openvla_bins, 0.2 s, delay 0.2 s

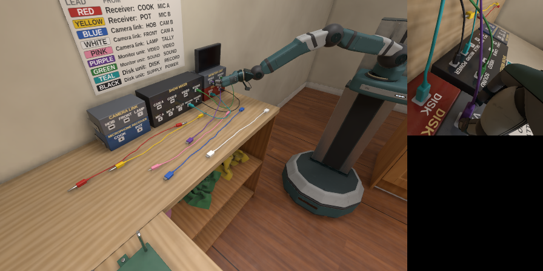R 61 -301 1077, -73 -17 66, -65 45 -61, 6, tips 16 32 124, 16 61 125, 7 45 63. Base. Camera 540, 0 -79 -62

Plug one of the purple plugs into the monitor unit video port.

126 125 130 128 129 128 0 128 131 126 129 126 126 128 128 128 128 128 128
